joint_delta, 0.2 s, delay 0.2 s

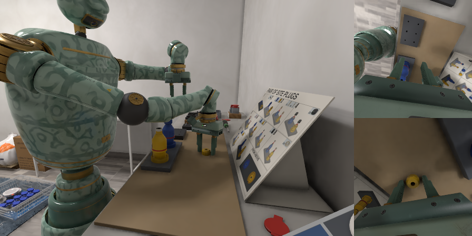R joints 72 -10 -58 51 86 -119 -155, 561 44 25, 0 0 -100, -91 42 0, 47. L joints 92 44 -67 121 146 -139 -141, 423 183 210, 1 0 -100, 100 1 1, 43. Torso joints 272. Camera 572 -614 303, -19 96 -22, 98 19 -1

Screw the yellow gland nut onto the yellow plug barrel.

R500499500498499501498453 L501499500500500500500500
